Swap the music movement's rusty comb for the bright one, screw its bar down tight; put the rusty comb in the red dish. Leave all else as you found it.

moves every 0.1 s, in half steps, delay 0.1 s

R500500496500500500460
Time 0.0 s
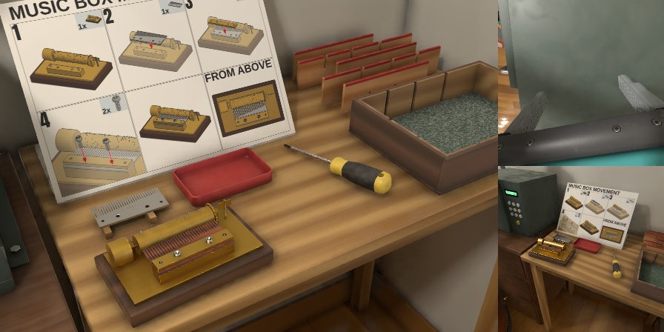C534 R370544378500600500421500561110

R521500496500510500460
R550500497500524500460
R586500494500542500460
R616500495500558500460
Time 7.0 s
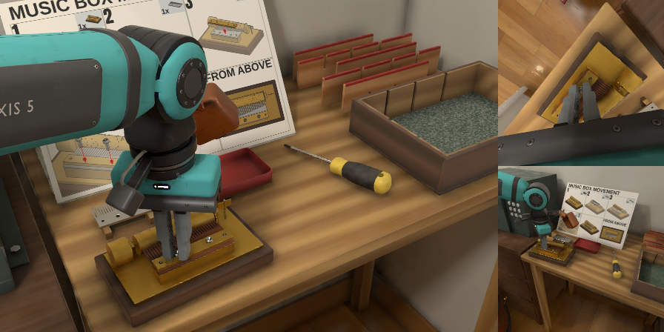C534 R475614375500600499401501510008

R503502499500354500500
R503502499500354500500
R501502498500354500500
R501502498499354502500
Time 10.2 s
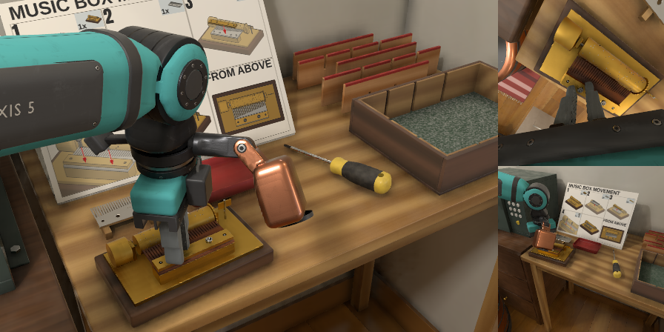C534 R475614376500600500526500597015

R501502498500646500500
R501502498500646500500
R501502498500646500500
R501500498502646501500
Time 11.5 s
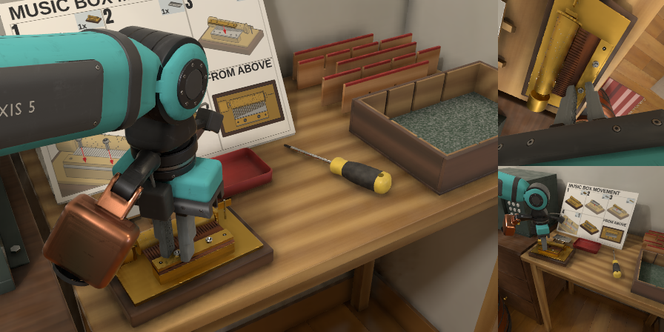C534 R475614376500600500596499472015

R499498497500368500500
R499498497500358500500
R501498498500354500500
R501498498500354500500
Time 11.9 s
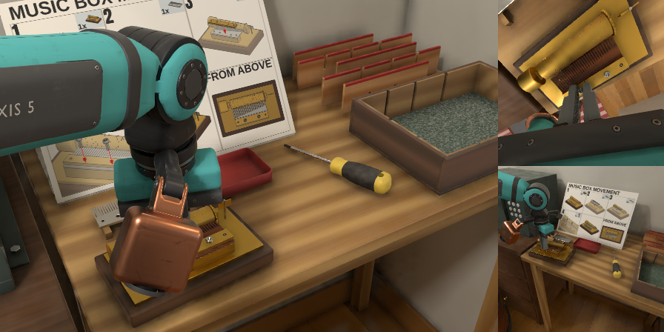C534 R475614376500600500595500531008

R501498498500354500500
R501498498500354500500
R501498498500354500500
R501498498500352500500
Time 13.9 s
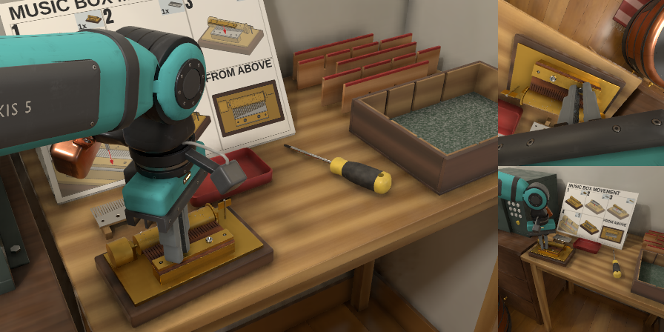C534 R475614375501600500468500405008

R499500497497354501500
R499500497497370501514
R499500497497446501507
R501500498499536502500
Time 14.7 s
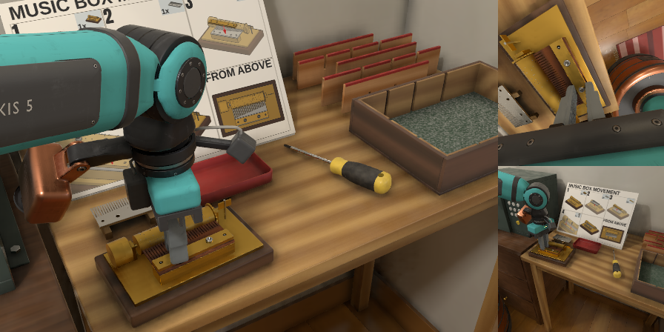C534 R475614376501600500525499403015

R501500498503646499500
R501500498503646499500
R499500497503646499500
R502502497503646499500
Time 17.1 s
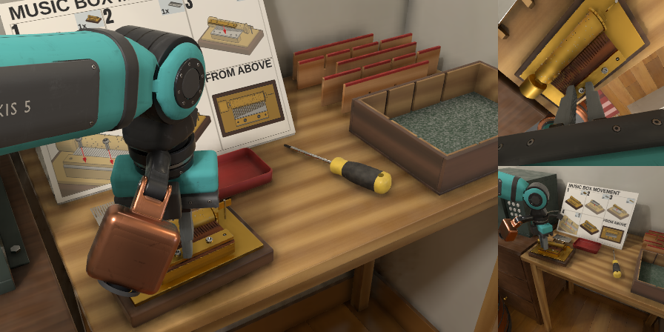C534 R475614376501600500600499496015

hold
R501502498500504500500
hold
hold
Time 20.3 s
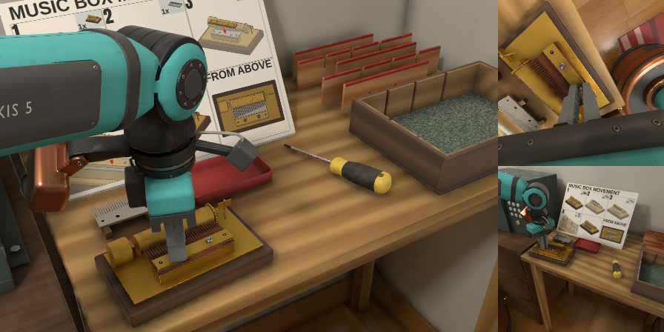C534 R475614376501600501530500405008

R499502497500446500507
R499502497500536500500
R502500497500606500500
R502500497500638500500
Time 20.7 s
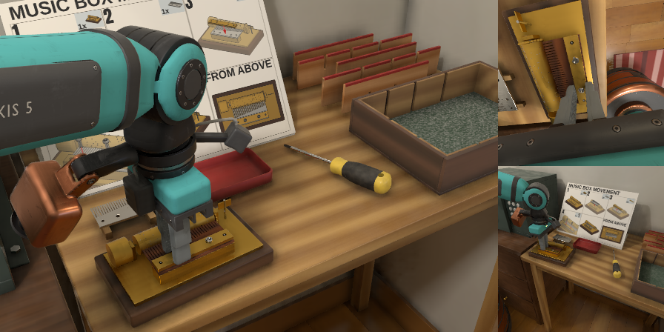C534 R475614376500600500559500419015

R502500497500646500500
R501500498500646500500
R501500498502646501500
R501502498503646499500
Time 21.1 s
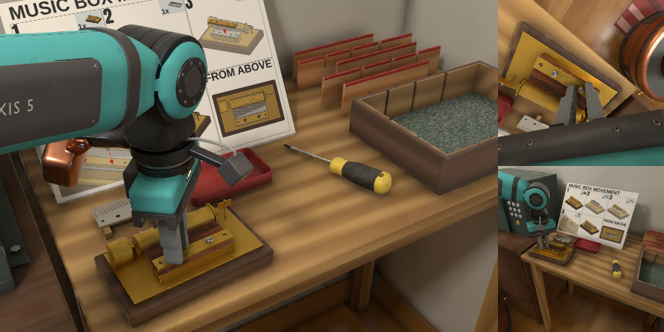C534 R475614376501600499484499401015

R502502497503648499500
R500500496501646498500
R501500498501646498500
R501500498501646498500
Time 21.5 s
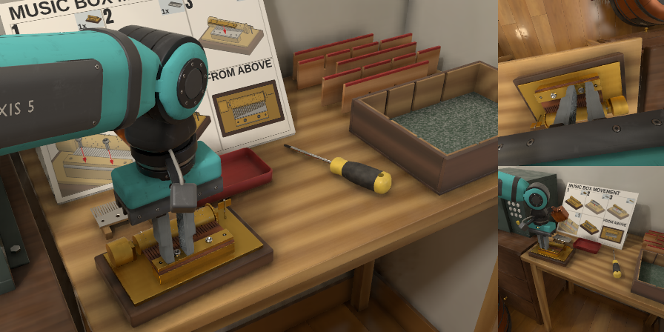C534 R475614376500600500411500455015

R501502498503646499500
R500502496503646499500
R500500496503646499500
R499500497500646500500
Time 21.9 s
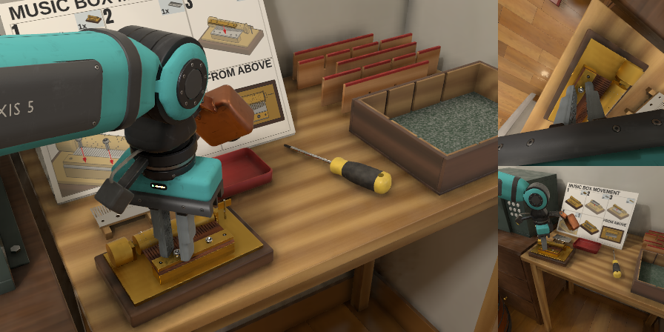C534 R475614376500600500407500535015

R501500498500646500500
R501502498500646500500
R501502498500646500500
R501500498500646500500
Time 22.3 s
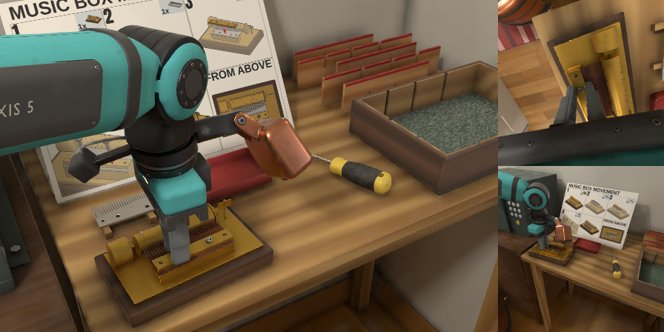C534 R475614376500600500454500589015

R501500498500646500500
R501500498500646500500
R502502497500646500500
R502502497500648500500
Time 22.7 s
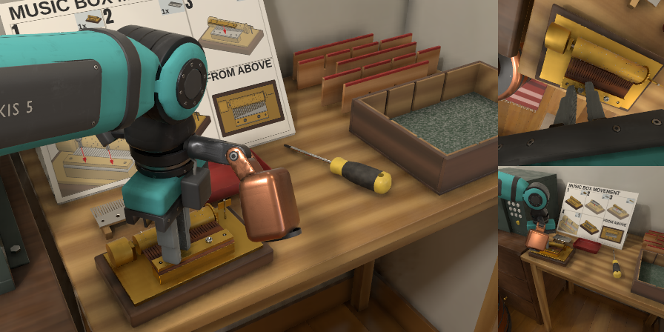C534 R475614376500600500544499590015

R502502497500648500500
R501500498500646500500
R499500497500646500500
R501500498501638503500
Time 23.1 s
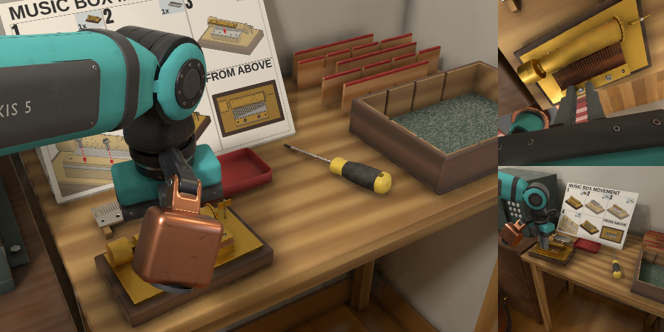C534 R475614376501600500596499527015

R501502498501600503500
hold
R502502497500520500500
hold
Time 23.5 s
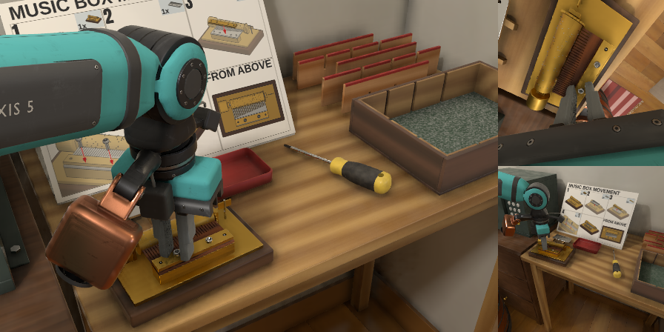C534 R475614376500600500596500474015

hold
R499500497
hold
R501500498500474500485
R501500498500430500500
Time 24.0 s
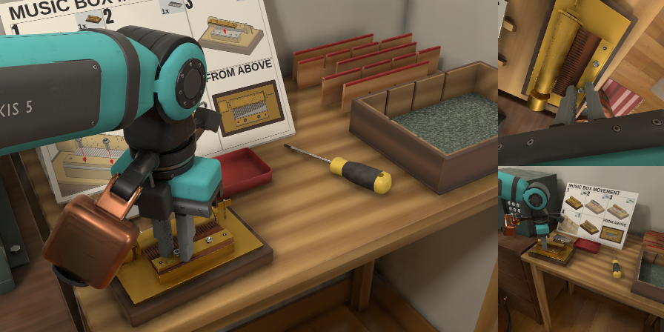C534 R475614376501600500596499473015

R501500498499388502500
R501500498500364500500
R501500498500356500500
R501502498500354500500
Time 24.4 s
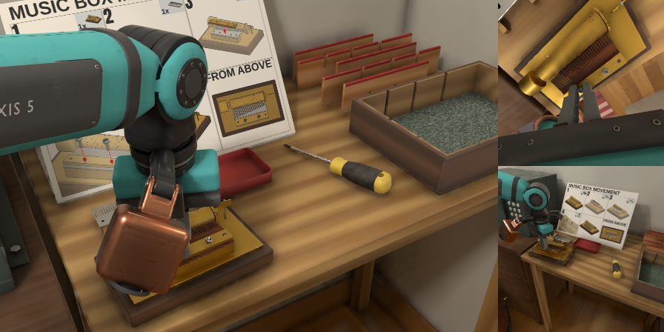C534 R475614376500600500598500522008

R501502498500354500500
R501502498500354500500
R501502498501354498500
R501502498501354498500
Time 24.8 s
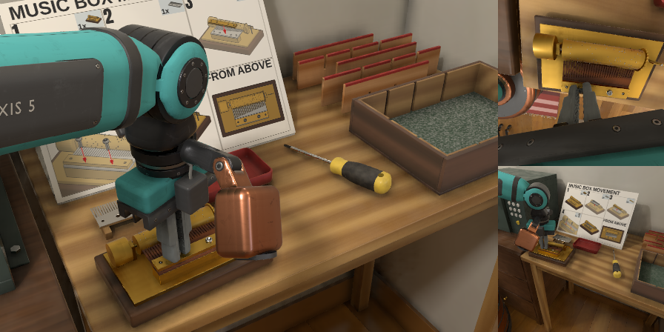C534 R475614376500600499549501587008

R501502498500354500500
R501502498502354501500
R501502498502354501500
R501502498502354501500
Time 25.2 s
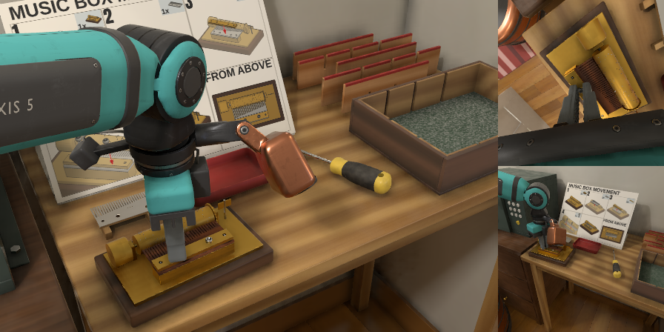C534 R475614376501600499479501598008

R501502498502354501500
R501502498500354500500
R501502498499354502500
R501502498499352502500
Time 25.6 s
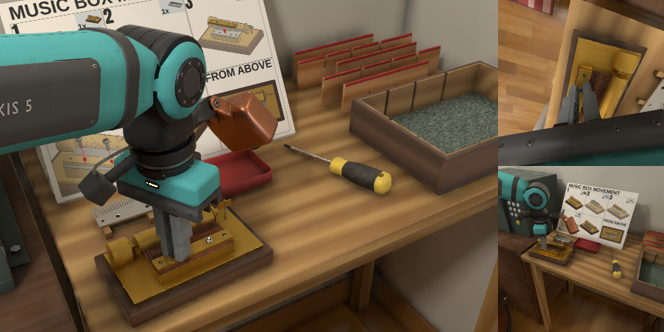C534 R475614375501600500409501541008

R501502498501352503500
R501502498501354503500
R501502498501354503500
R501502498499354502500
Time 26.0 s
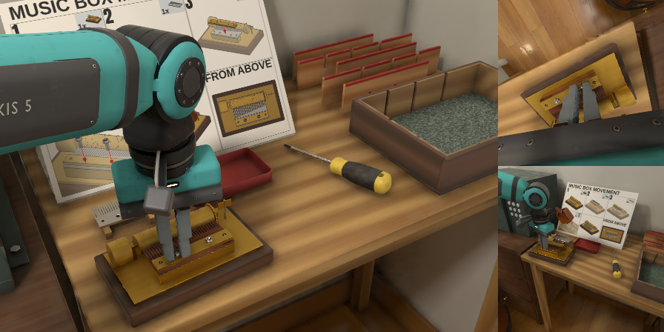C534 R475614375501600500409501459008

R501502498499354502500
R501502498499354502500
R501502498499354502500
R501502498499354502500
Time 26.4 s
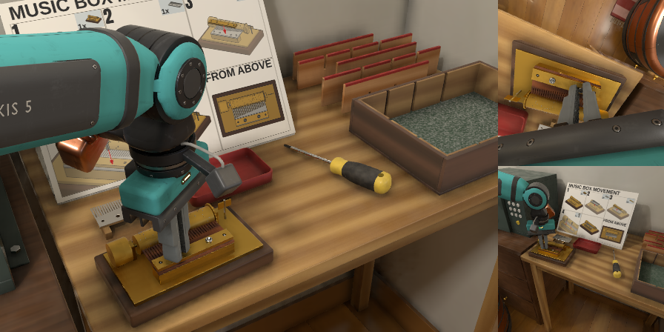C534 R475614376501600500459500409008

R501502498498354499500
R501502498498354499500
R501502498498404499514
R501502498500492500507
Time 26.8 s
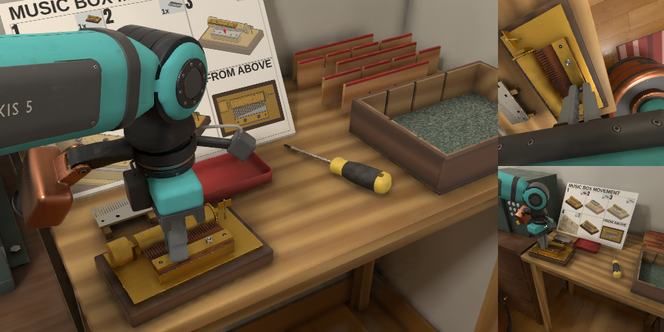C534 R475614376501600500549500413008

R501502498500576500500
R500500496500626500500
R500500496500642500500
R502500497502646501500
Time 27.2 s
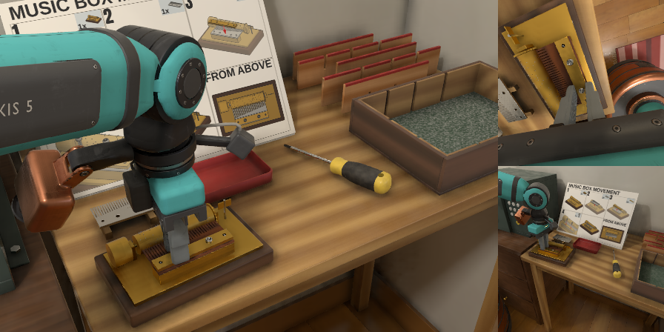C534 R475614376501600500535500406015

R502500497502648501500
R502500497503648499500
R501502498503646499500
R501502498501646498500
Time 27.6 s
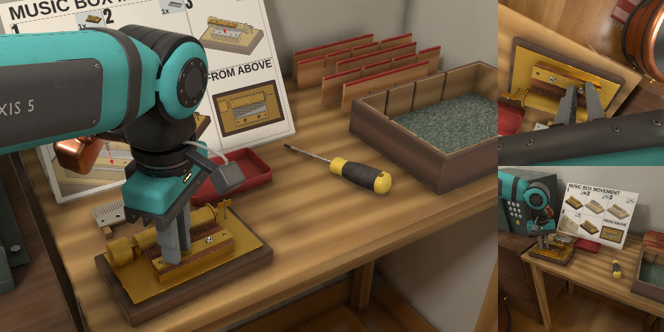C534 R475614376500600499454500411015

R501502498502646501500
R501500498502646501500
R499500497503646499500
R499500497501646498500
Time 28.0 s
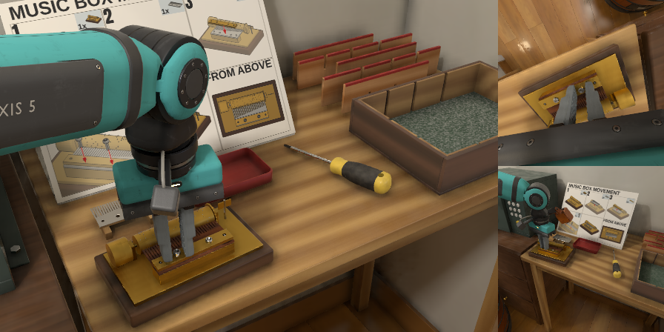C534 R475614376500600500403500474015

R500500496501646498500
R502502497500646500500
R502502497500646500500
R501502498500646500500
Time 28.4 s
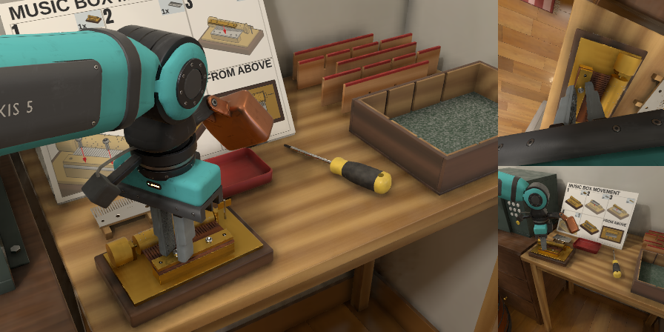C534 R475614376500600500416500554015

R501500498500646500500
R501500498500646500500
R501500498500646500500
R501500498500646500500
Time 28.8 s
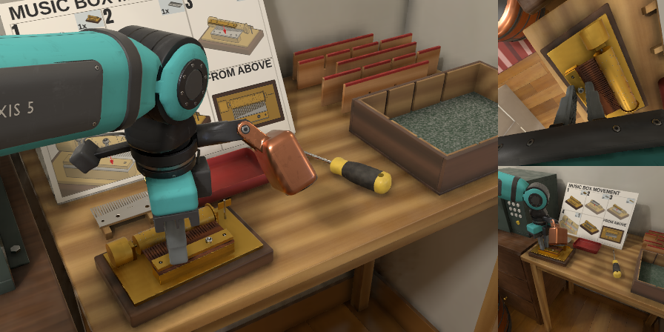C534 R475614376500600500474500596015

R499502497500646500500
R499502497500646500500
R502502497500646500500
R502500497500646500500
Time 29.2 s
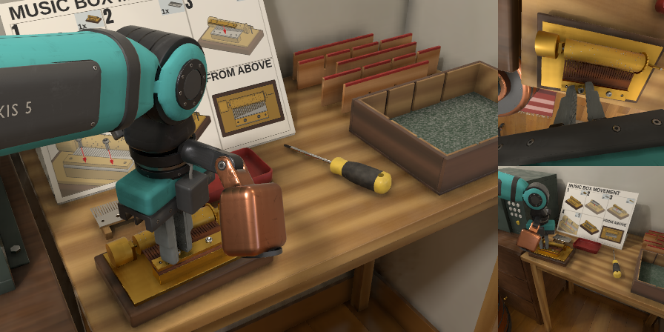C534 R475614376501600501562499578015

R502500497499646502500
R501500498499648502500
R501502498501622503500
R501502498500578500500
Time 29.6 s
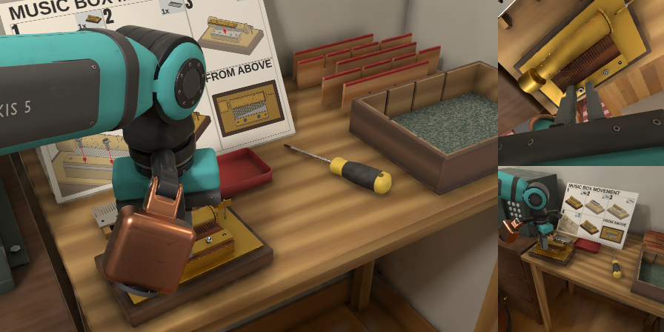C534 R475614375501600500599499517015

hold
hold
hold
hold
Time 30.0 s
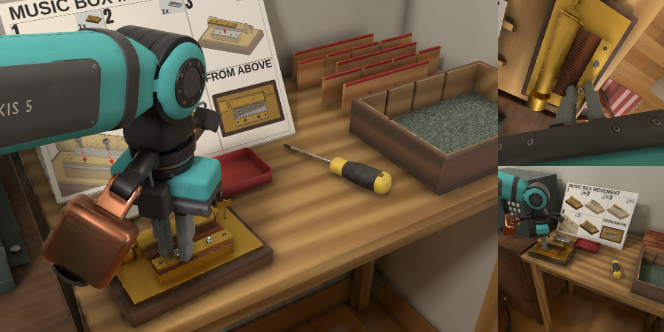C534 R475614376501600500596499473015

R501500498502454501485
R501500498500408500500
R502500497500368500500
R502500497500356500500
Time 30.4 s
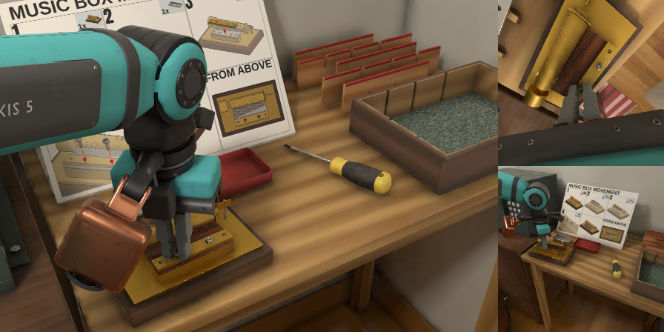C534 R475614376501600500599499483009

R502500497500354500500
R502500497500354500500
R502500497498354499500
R502500497498354499500
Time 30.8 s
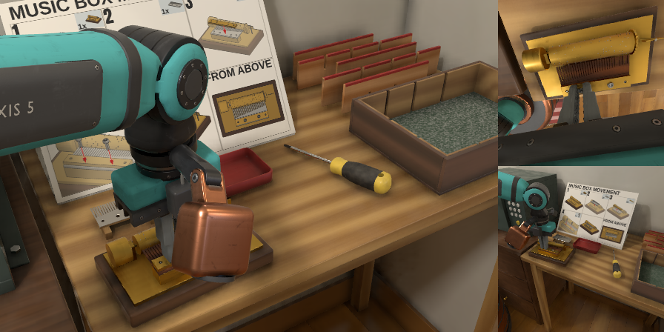C534 R475614376500600500581500559008

R501500498501354498500
R501500498501354498500
R501500498501354498500
R501500498500352500500
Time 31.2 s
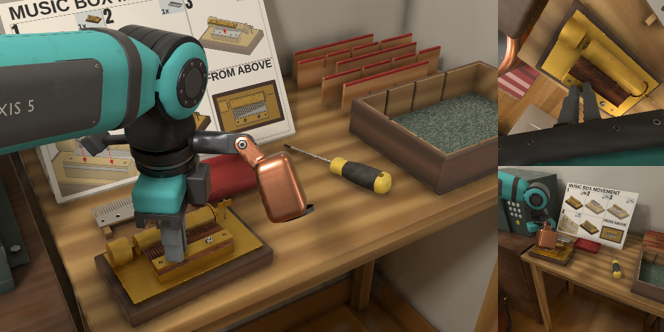C534 R475614376500600499500501600008

R501500498502352501500
R501500498501354503500
R501500498502354501500
R501500498502354501500
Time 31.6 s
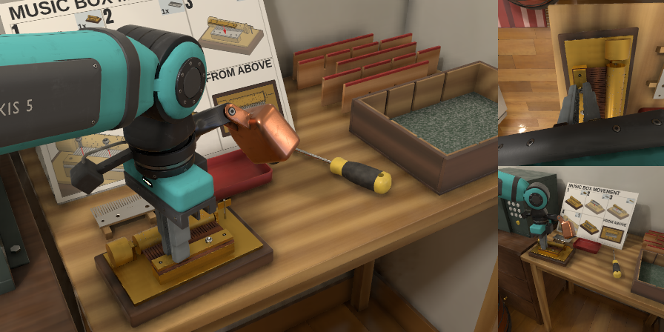C534 R475614375501600499433501574008

R501500498502354501500
R501500498499354502500
R501500498499354502500
R501500498499354502500
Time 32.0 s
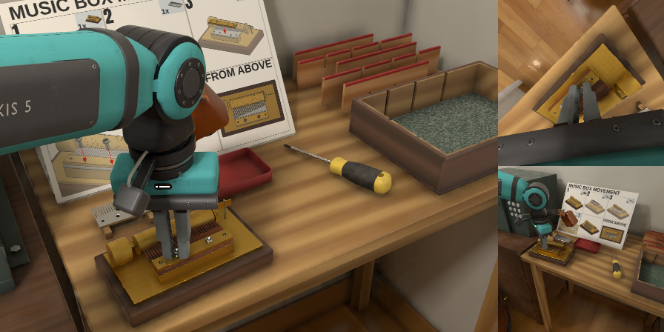C534 R475614376501600500401501490008

R501500498499354502500
R501500498499354502500
R501500498499354502500
R501500498499354502500
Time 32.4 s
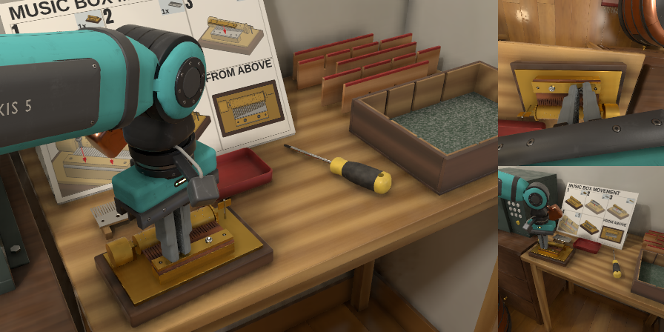C534 R475614376501600500433500426008

R501500498499354502500
R501500498500354500500
R501500498500354500500
R502500497498360499500
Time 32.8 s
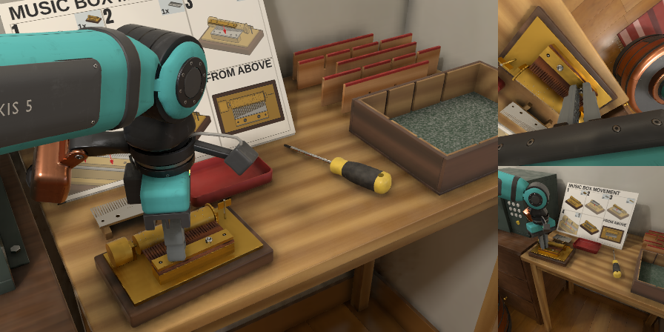C534 R475614376500600500520500402008

R502500497498400499500
R502502497498444499500
hold
hold
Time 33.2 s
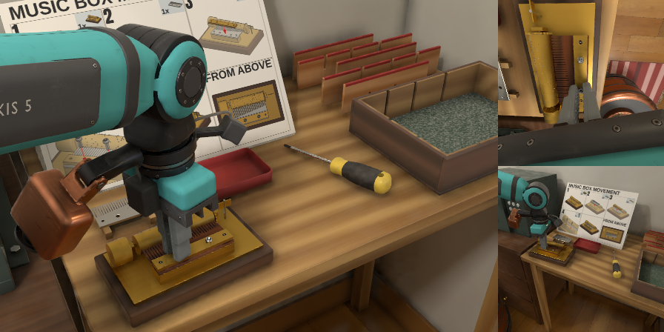C534 R475614376501600500574500432008

hold
hold
R499498497
R499496497
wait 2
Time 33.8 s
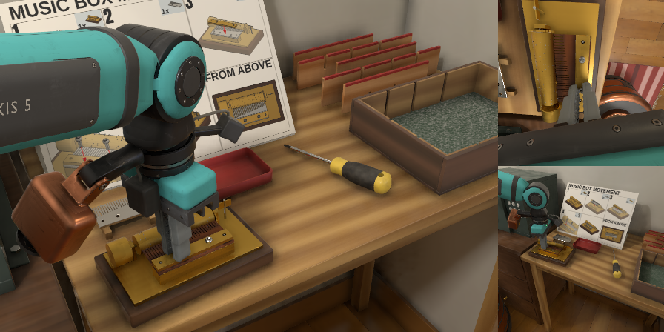C534 R475613376501600500575499434008

hold
R501500498500500500514
R501500498500500500507
hold
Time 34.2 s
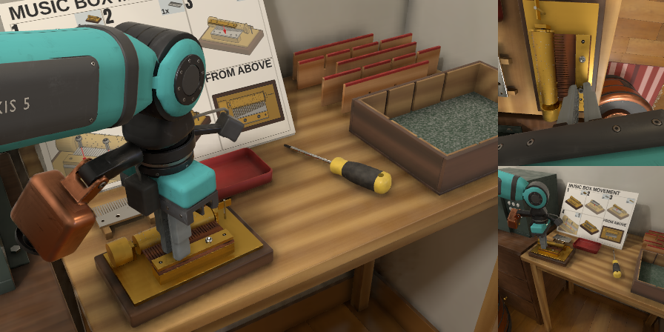C534 R475613376501600500575499434019

hold
R502502497500506500500
R502500497500530500500
R502498497502562501500
R501494498502594501500
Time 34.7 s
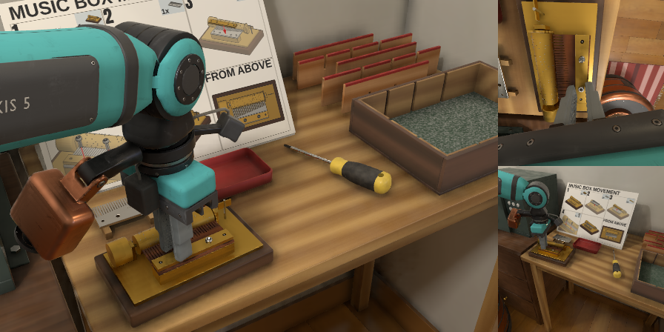C534 R475613376501600500572499431015

R501492498502618501500
R501492498502630501500
R504494498502634501500
R504494498502634501500
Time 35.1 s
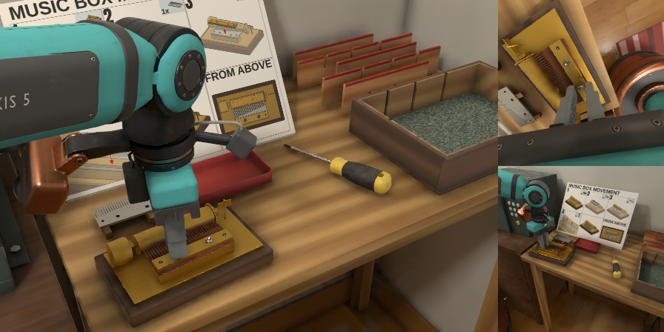C534 R475612376501600500531500405015

R504496498500634500500
R504496500500634500500
R508496502500636500500
R511498504503636499500
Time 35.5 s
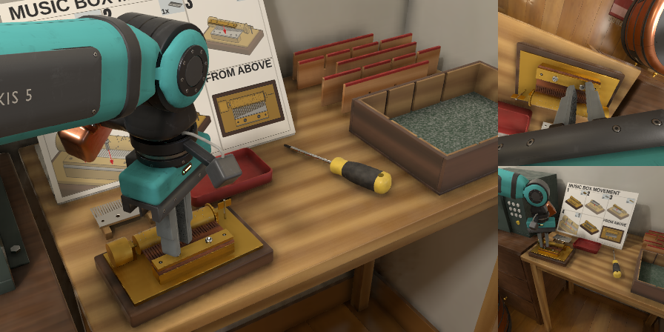C534 R475611376500600499448500415015

R513498505503636499500
R513500505501634498500
R513500505501634498500
R515502506501634498500
